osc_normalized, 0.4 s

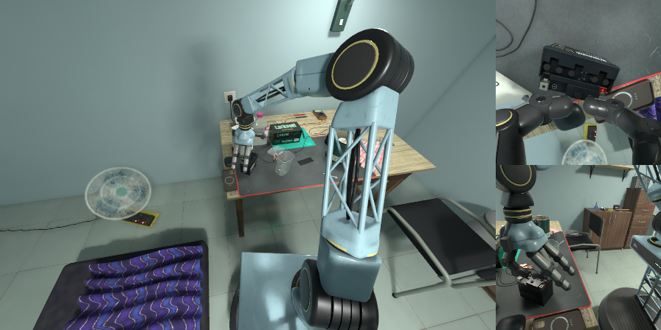R 667 243 859, -4 1 -100, -98 20 4, 11, tips 0 -18 158, 30 124 157, 0 16 160, -30 123 158. Base. Head 2 48. Camera 18 206 1498, 67 2 -74, 3 -100 0

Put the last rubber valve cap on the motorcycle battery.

[0.002, 0.003, -0.081, 0.000, 0.000, 0.000, 0.85, 0.000, 0.000, 0.000, 0.000, 0.000, 0.000, 0.000, 0.000, 0.000, 0.000, 0.000, 0.000, 0.000, 0.000, 0.000, 0.000, 0.000]
